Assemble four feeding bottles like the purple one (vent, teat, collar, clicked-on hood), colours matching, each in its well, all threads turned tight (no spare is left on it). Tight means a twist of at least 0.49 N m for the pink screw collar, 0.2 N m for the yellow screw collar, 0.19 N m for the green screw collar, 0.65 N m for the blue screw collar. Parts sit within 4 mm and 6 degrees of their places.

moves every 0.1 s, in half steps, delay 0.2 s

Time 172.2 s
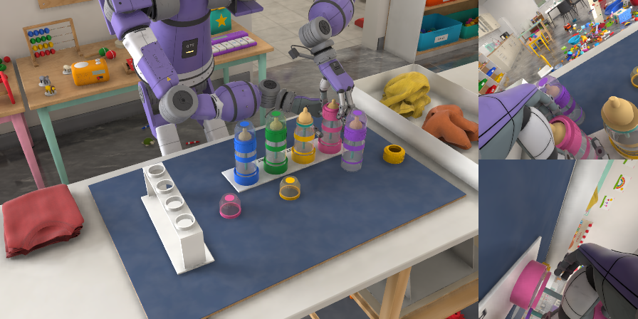C536 R559696548545527415588500547061t515508624i524584626m507584626r490540566e450668545 L560677544500600500441500581050t515490624i524426625m506425625r490457556e578614631

Rt501518499i499499499m500497498r500500498 L500504503498580501500t503459490
Rt502533494i499491498m499490496r500500497 L500504503498576501500
Rt503539490i499485497m499485495r500500497 L500504503500576500500e501490492
Rt503537491m499484495r500500497 L501504502500574500500
Rt503539489i498480496m499479494r500500497 L501504502498578501500
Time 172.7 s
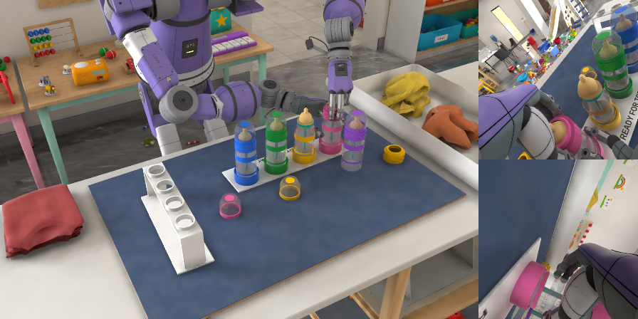C536 R559696547545528415588500547052t515512624i523579625m507579625r490541564e450668544 L560677545501600501509499600050t515490624i524426625m506425625r490457556e577612639

L500502503498584501500
Rr500501497 L500502503498592501500
L501504502501596502500
L501502502501600502500e499508415
Rr500501498 L501502502500604500500
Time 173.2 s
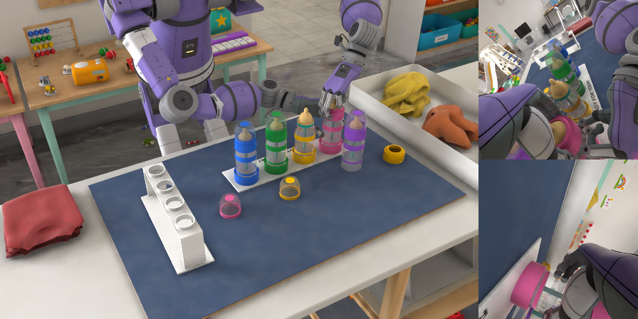C536 R559696547545528415588500547051t515513624i523578625m506579625r490541560e450668545 L560677545501600500575499566050t515490624i524426625m506425625r490457556e578613630

L501502502500604500500
L501502502500602500500e484500411
L503502500502584499500
L502502499502546499500
hold
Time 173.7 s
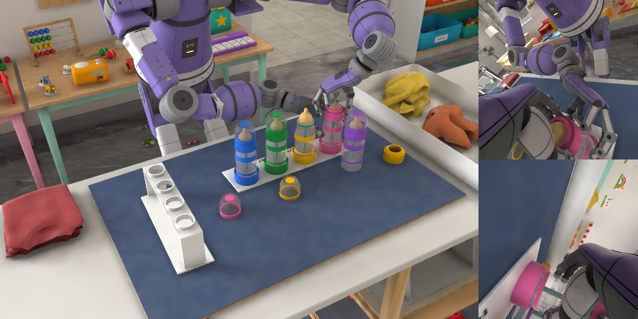C536 R559696547545528415588500547051t514513624i523578625m506579625r490542557e451668545 L560677545500600498597500477050t515490624i524426625m506425625r490457556e576614607

hold
L503500500t503465493i498517497m500517495
Lt501485499i499507499m500507498
L502498499t500501500i500500499m499500500
L502498499500494500500t500501500i500499500m500499500
L500498500500460500500t500501500i500498500m500498500
